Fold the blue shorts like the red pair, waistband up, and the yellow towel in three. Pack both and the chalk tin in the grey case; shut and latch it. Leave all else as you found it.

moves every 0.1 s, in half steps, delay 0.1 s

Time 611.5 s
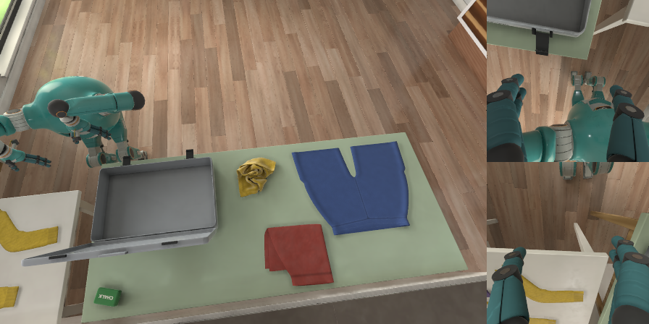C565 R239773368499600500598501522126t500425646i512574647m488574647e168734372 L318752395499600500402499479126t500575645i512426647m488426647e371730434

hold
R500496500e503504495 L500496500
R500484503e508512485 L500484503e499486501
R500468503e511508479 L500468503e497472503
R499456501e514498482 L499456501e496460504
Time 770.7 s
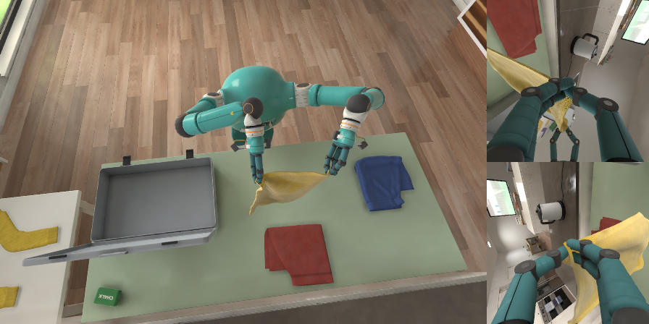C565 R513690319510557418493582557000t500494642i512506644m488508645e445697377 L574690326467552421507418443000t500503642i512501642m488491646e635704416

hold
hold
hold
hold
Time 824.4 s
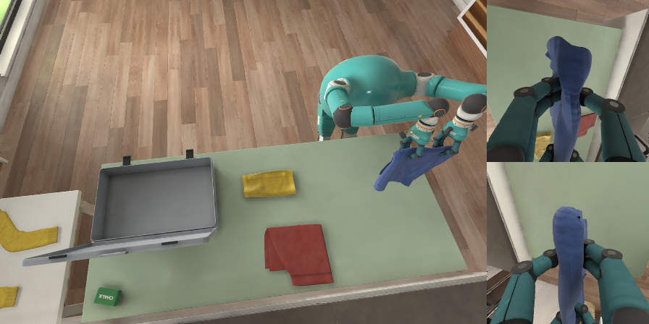C565 R673727360504594465488535593004t500489643i512510645m488510645e604704391 L709727364504594466511465407004t500512643i512491645m488490645e770703413

R500474497497500500500 L500474500
R500486500497500500500 L500486500497498500500
L500496500
hold
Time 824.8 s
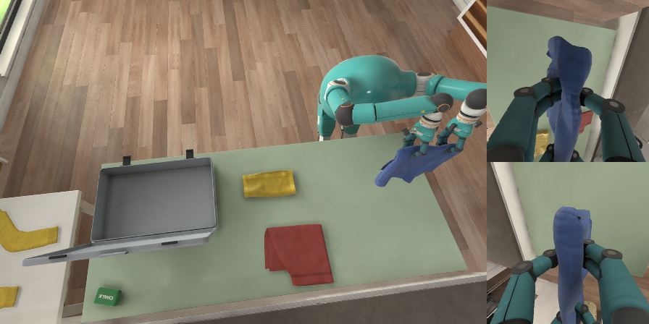C565 R673723360504593463489537592004t500489643i512510645m488510645e605702392 L709723364505593463511463408004t500512643i512491645m488490645e768701414

hold
hold
hold
hold
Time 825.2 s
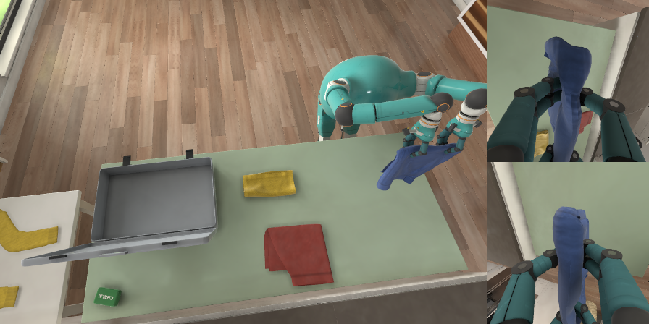C565 R673723360504593463489537592004t500489643i512510645m488510645e605702392 L709723364505593463511463408004t500512643i512491645m488490645e768701414

hold
hold
hold
hold
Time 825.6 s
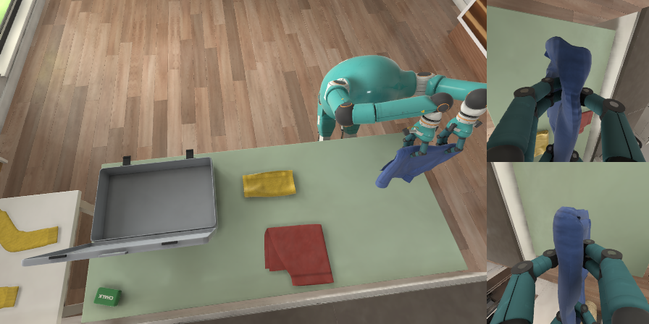C565 R673723360504593463489537592004t500489643i512510645m488510645e605702392 L709723364505593463511463408004t500512643i512491645m488490645e768701414

hold
hold
hold
hold
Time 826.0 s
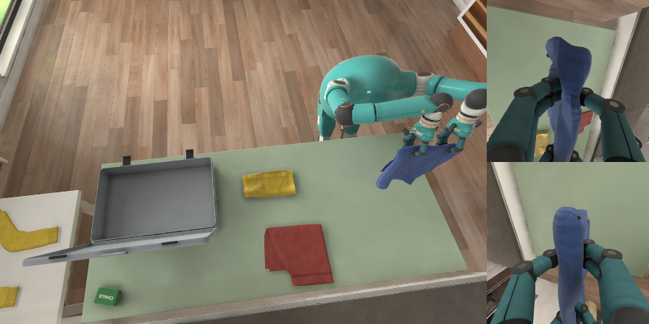C565 R673723360504593463489537592004t500489643i512510645m488510645e605702392 L709723364505593463511463408004t500512643i512491645m488490645e768701414

hold
hold
hold
hold
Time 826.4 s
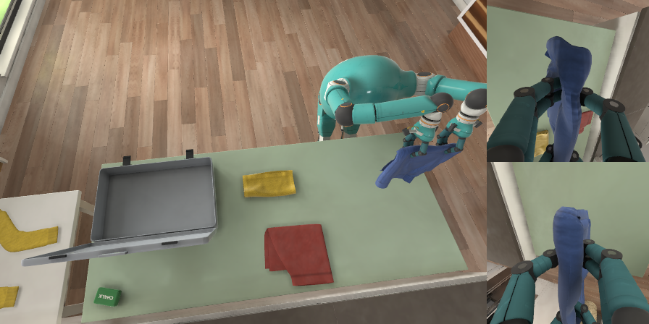C565 R673723360504593463489537592004t500489643i512510645m488510645e605702392 L709723364505593463511463408004t500512643i512491645m488490645e768701414

hold
hold
hold
hold
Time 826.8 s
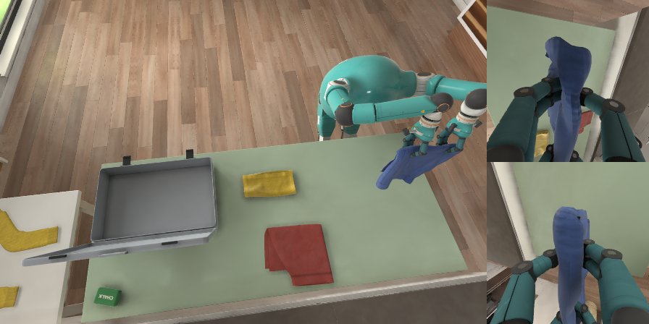C565 R673723360504593463489537592004t500489643i512510645m488510645e605702392 L709723364505593463511463408004t500512643i512491645m488490645e768701414

hold
hold
hold
hold
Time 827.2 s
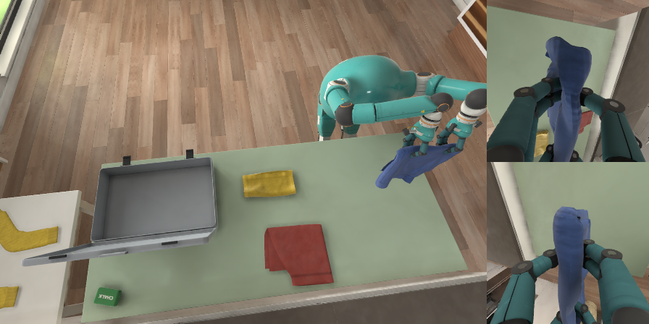C565 R673723360504593463489537592004t500489643i512510645m488510645e605702392 L709723364505593463511463408004t500512643i512491645m488490645e768701414

hold
hold
hold
hold
hold
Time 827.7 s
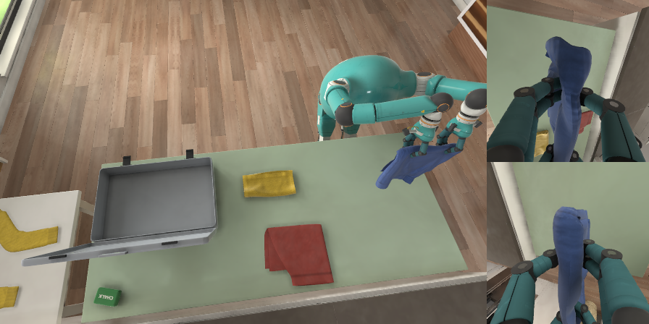C565 R673723360504593463489537592004t500489643i512510645m488510645e605702392 L709723364505593463511463408004t500512643i512491645m488490645e768701414

hold
hold
hold
hold
B500498500
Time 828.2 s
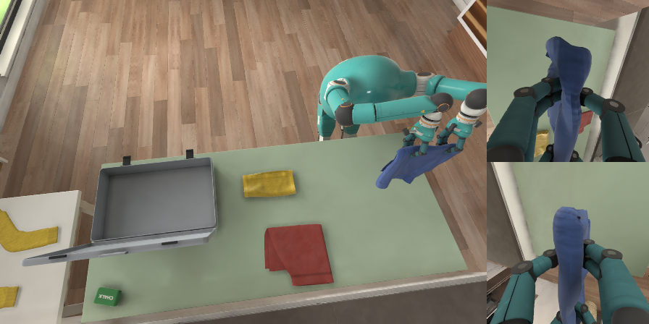C565 R673723360504593463489537592004t500489643i512510645m488510645e605702392 L709723364505593463511463408004t500512643i512491645m488490645e768701414

B500497500
B500495500
B500494500
B500493500
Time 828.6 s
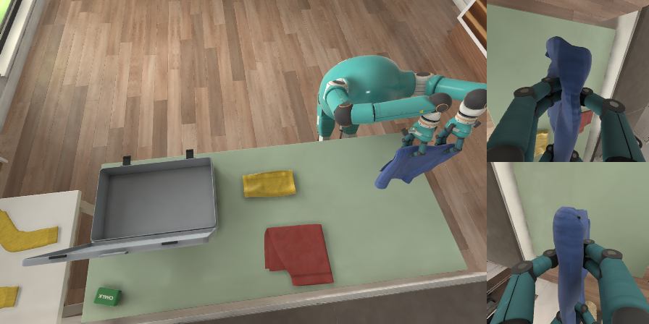C565 R671723359504593463489537592004t500489643i512510645m488510645e604702392 L708723364505593463511463408004t500512643i512491645m488490645e767701414

B500492500
B500490500
B500488500
B500487500
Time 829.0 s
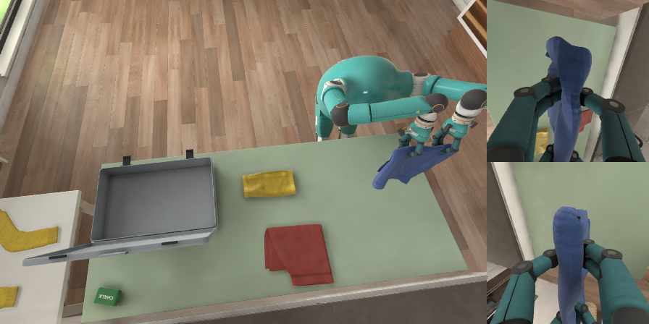C565 R668723359504593463489537592004t500489643i512510645m488510645e600702392 L704723363505593463512463408004t500512643i512491645m488490645e763701413

B500486500
B500485500
B500484500
B499483500
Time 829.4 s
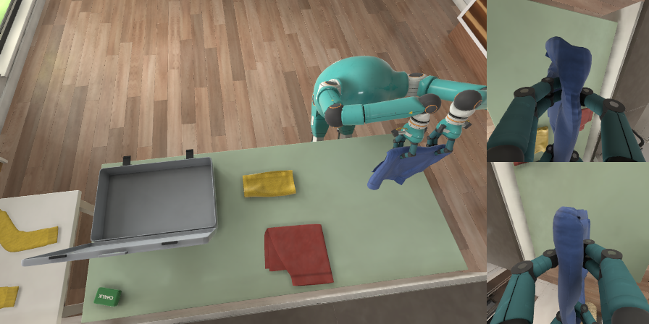C565 R661723358504593463489537592004t500489643i512510645m488510645e594702391 L698723363505593463512463408004t500512643i512491645m488490645e757701412

B499481499
B500480499
B500479500
B500478500
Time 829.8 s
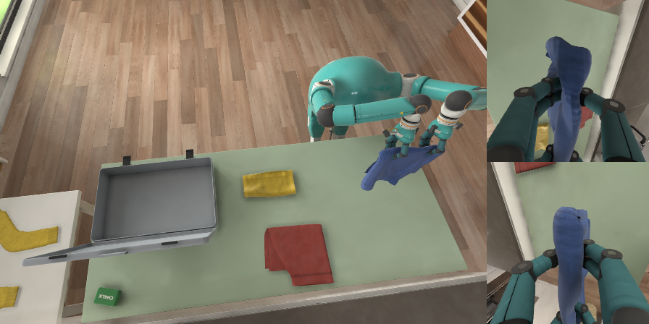C565 R653723357504593463489537592004t500489643i512510645m488510645e586702391 L689723362505593463511463408004t500512643i512491645m488490645e749701411

B500476500
L499498501 B500475500
B500474500
B500473500
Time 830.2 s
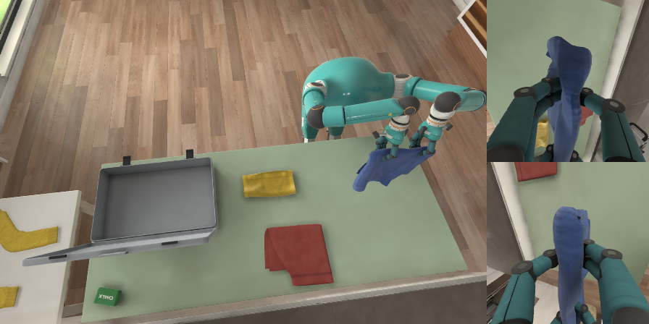C565 R642723356504593463489537592004t500489643i512510645m488510645e576702389 L678723361505593463511463408004t500512643i512491645m488490645e739701410

B500472500
B499471500
B499471500
B500470499
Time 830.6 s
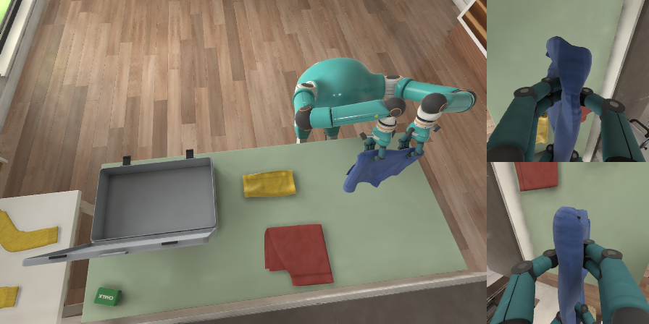C565 R630723355504593463489537592004t500489643i512510645m488510645e563702388 L666723359505593463511463408004t500512643i512491645m488490645e727701409

B500468499
B500467500
B500467500
R500498500 B500466500
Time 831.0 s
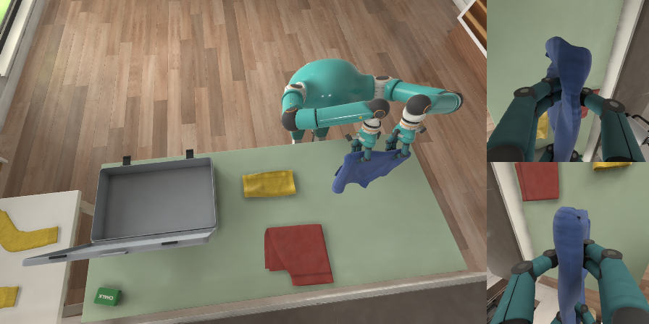C565 R615723353504593463489537592004t500489643i512510645m488510645e550702387 L652723358505593463511463408004t500512643i512491645m488490645e713701407

B499465500
B499464500
B500464499
B500463499
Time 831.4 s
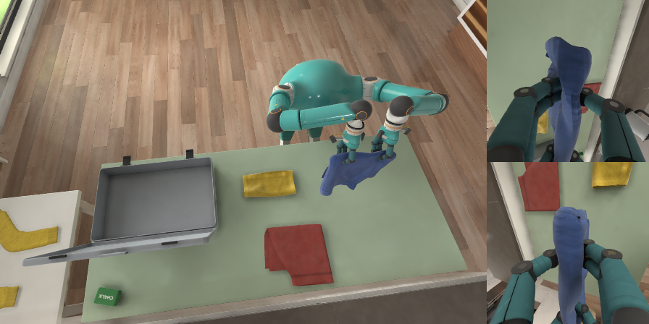C565 R600723352504593463489537592004t500489643i512510645m488510645e534702385 L636723356505593463511463408004t500512643i512491645m488490645e697701406

B500463500
B500462500
B499461500
B499461500
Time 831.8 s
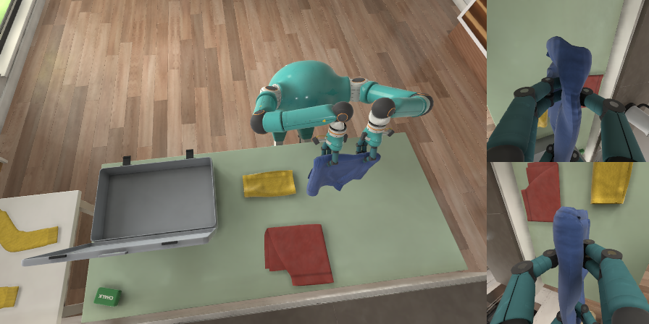C565 R583723350504593463489537592004t500489643i512510645m488510645e518702383 L620723354504593463511463408004t500512643i512491645m488490645e681701404

B500461500
B500460500
B500460499
B499459499
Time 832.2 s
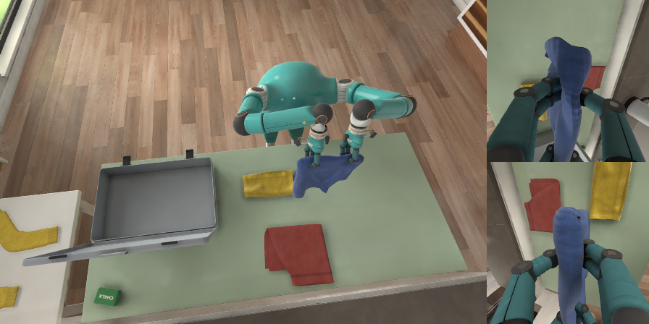C565 R566723348504593463489537592004t500489643i512510645m488510645e501702382 L603723352504593463511463408004t500512643i512491645m488490645e664701402

B499460500
B500459500
B500459500
B500459500
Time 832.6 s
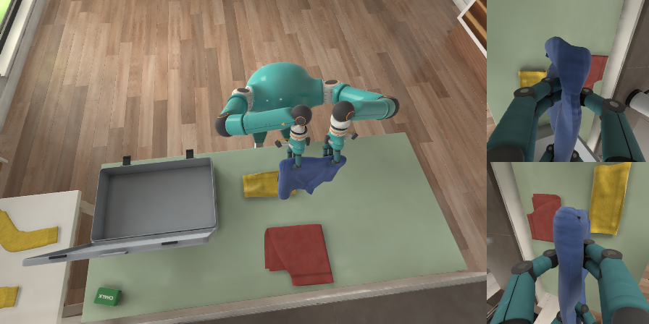C565 R548722346504593463489537592004t500489643i512510645m488510645e483702380 L585723351504593463511463408004t500512643i512491645m488490645e646701400

B500459500
B499459499
B499459499
B500459500
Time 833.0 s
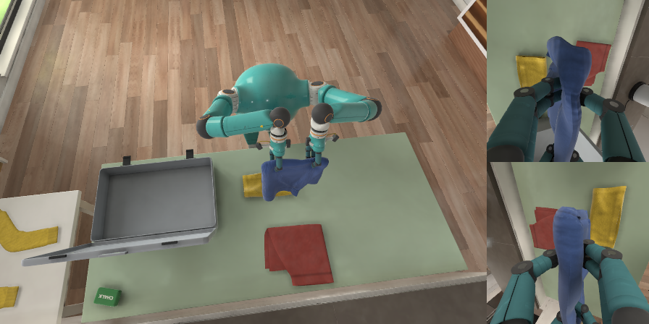C565 R530723344504593463489537592004t500489643i512510645m488510645e465702378 L566723349504593463511463408004t500512643i512491645m488490645e628701398

B500459500
B500459500
B499459500
B499460500
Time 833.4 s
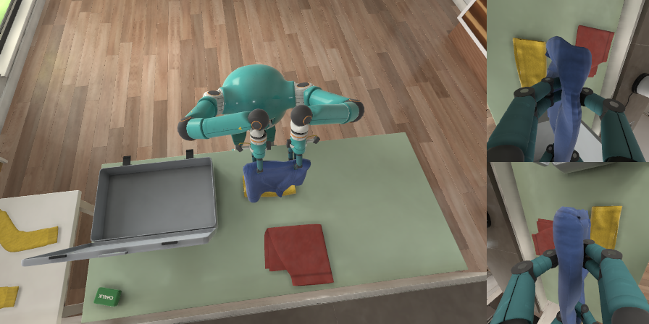C565 R512723342504593463489537592004t500489643i512510645m488510645e446702376 L548723347504593463511463408004t500512643i512491645m488490645e610701396

B500461499
B500461499
B500461500
B500461500
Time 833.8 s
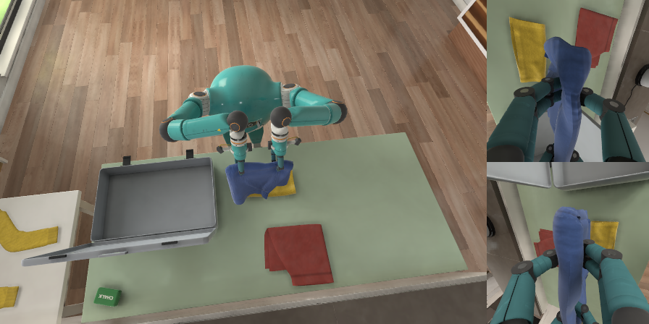C565 R494723341504593463490537592004t500489643i512510645m488510645e429702375 L531723345504593463511463408004t500512643i512491645m488490645e592701394

B499462500
B499462500
B500463500
B500464499
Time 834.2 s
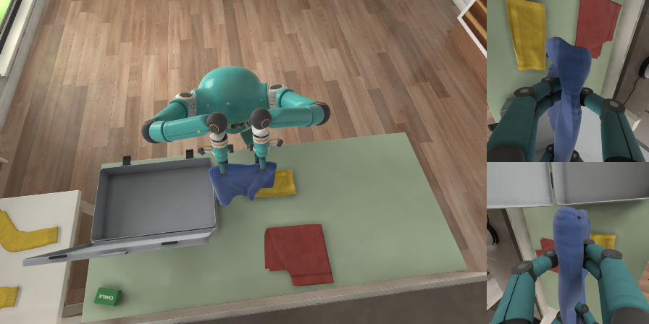C565 R478723339504593463490537592004t500489643i512510645m488510645e412702373 L514723343504593463511463408004t500512643i512491645m488490645e576701393

B500464499
B500465500
B500466500
B499466500
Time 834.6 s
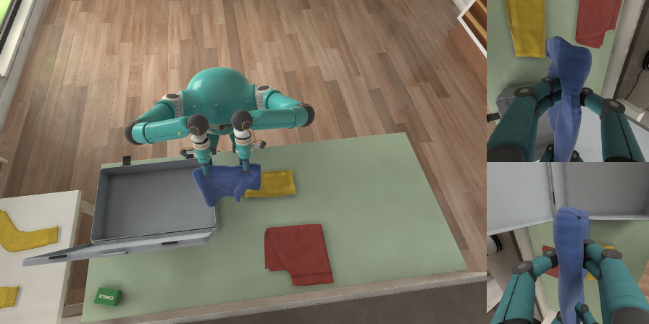C565 R462723337504593463490537592004t500489643i512510645m488510645e396702371 L498723342504593463511463408004t500512643i512491645m488490645e560701391

B499467500
B500468500
B500469500
B500470500
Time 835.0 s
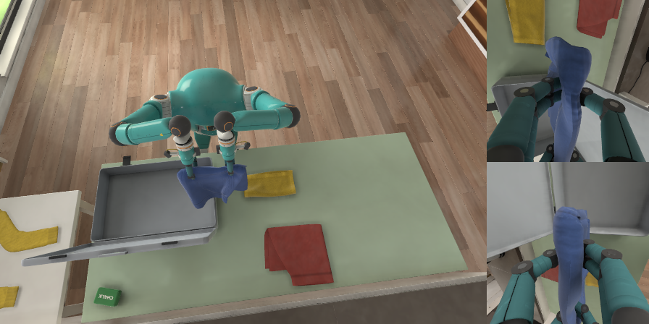C565 R448723336504593463490537592004t500489643i512510645m488510645e382702370 L484723340504593463510463408004t500512643i512491645m488490645e545701390

B500471499
B500472499
B499473500
B499474500
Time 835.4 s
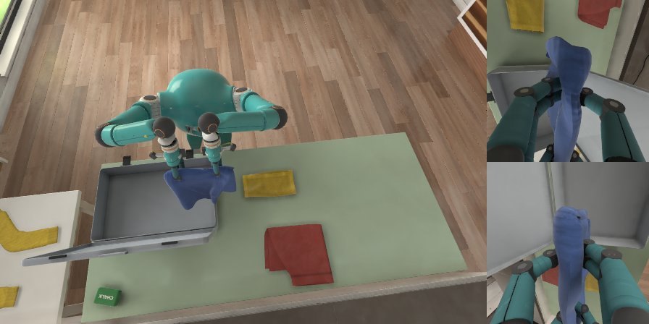C565 R435723335504593463490537592004t500489643i512510645m488510645e369702369 L471723339504593463510463408004t500512643i512491645m488490645e532701388

B500475500
B500477500
B500478500
B500478500
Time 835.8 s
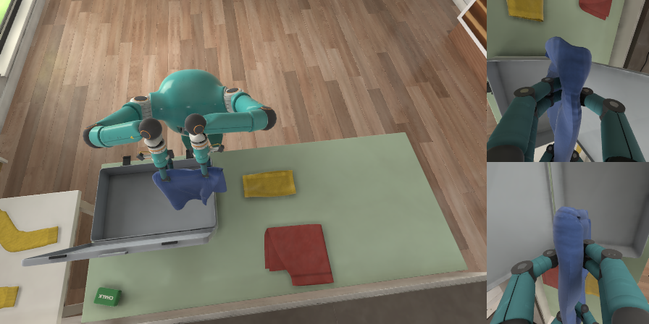C565 R424723334504593463490537592004t500489643i512510645m488510645e358702368 L461723338504593463510463408004t500512643i512491645m488490645e521701387

B500479500
B500481500
B500482500
B500484500
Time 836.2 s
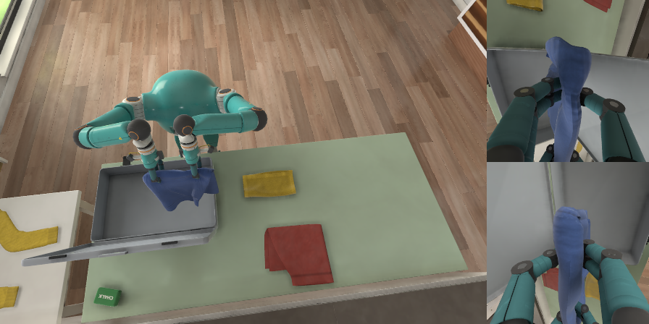C565 R415723333504593463490537592004t500489643i512510645m488510645e349702367 L452723337504593463510463408004t500512643i512491645m488490645e512701386

B500485499
B499486499
B499487500
B500488500
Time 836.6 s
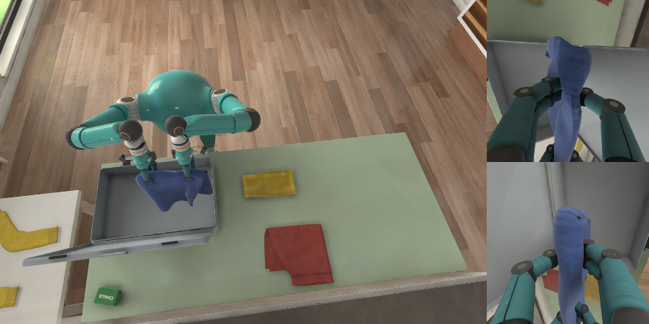C565 R409723332504593463490537592004t500489643i512510645m488510645e342702367 L445723336504593463510463408004t500512643i512491645m488490645e505701385

B500490500
B500492500
B500493500
B500494500
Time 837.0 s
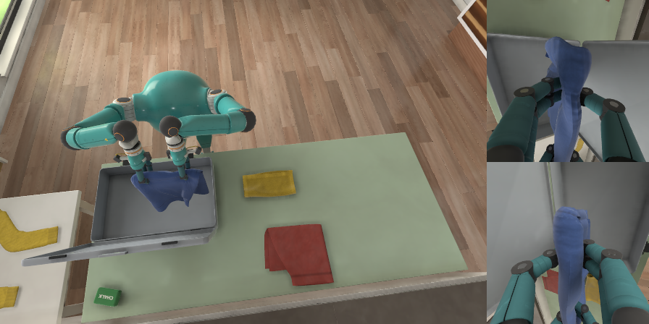C565 R404723332504593463490537592004t500489643i512510645m488510645e337702366 L441723336504593463510463408004t500512643i512491645m488490645e501701385

B500495500
B500496500
hold
hold
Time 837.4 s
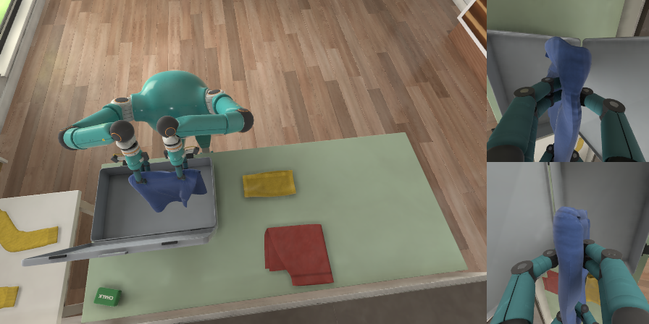C565 R402723332504593463490537592004t500489643i512510645m488510645e335702366 L439723336504593463510463408004t500512643i512491645m488490645e499701385

hold
hold
hold
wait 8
R500502492 L502502493
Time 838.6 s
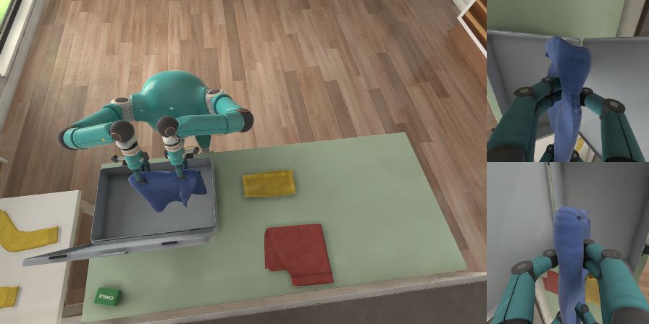C565 R403723332504593463490537592004t500489643i512510645m488510645e335702366 L439723336504593463510463408004t500512643i512491645m488490645e499701385

R501506483 L502506485
R503510476501500501500 L503510476503500500500
R502512469503500500500 L505512469
R503516465503500500500 L505516463503500500500
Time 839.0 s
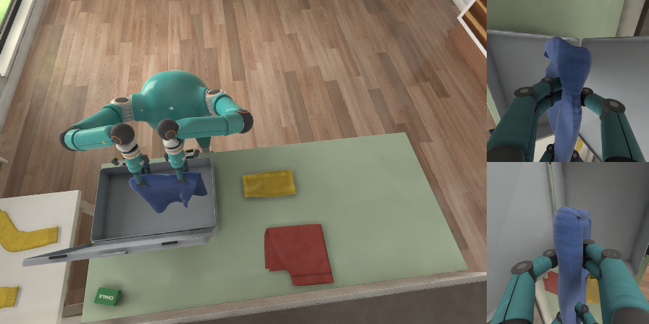C565 R403724329504593464490537593004t500489643i512510645m488510645e336703365 L439724333504593464510464407004t500512643i512491645m488490645e498702384

R504520462503500500500 L505518463503500500500
R504520462 L505520463503498500500
R504522462503500500500 L505524463503498500500
R502526466503498500500 L505526466503500500500
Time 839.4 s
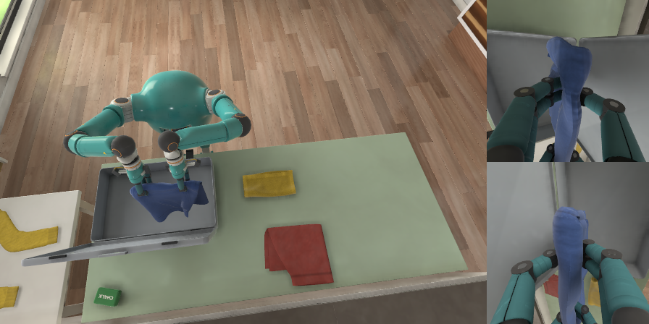C565 R404728321504594466490534593004t500489643i512510645m488510645e339706363 L440728325504594466511466406004t500512643i512491645m488490645e496704381

R503528468503498500500 L505528469503500500500
R503530470503500500500 L503530470503500500500
R501534475504500502500 L504534475504500502500
R501538480504500502500e502514493 L502538482504500502500
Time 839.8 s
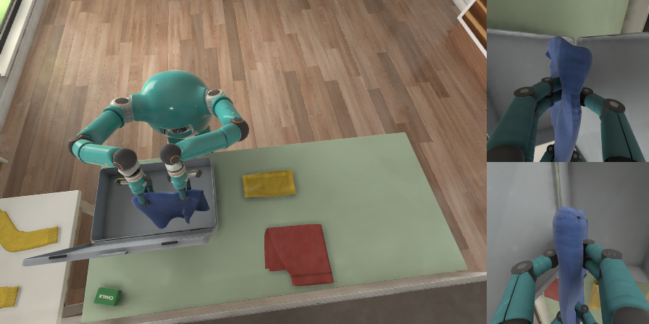C565 R405734313504595469489531594004t500489643i512510645m488510645e341710360 L441734318504595469511469406004t500512643i512491645m488490645e494708378

R501540486506500500500e499516493 L502538487504498502500
R499542496506500500500e493520493 L500540494506498500500
R499542501506500500500e491522492 L501542501506500500500
R498540507506500500500e489518494 L500542508506500500500
